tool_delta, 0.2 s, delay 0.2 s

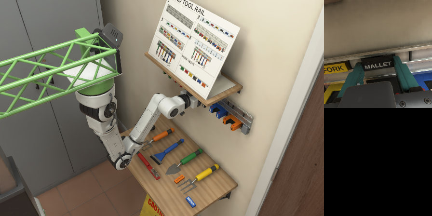R 209 916 1124, 79 4 61, 61 0 -79, 59. Base. Camera 1375, 0 68 74, 100 0 0

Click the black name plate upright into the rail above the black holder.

R500502503496489500491 B500500500
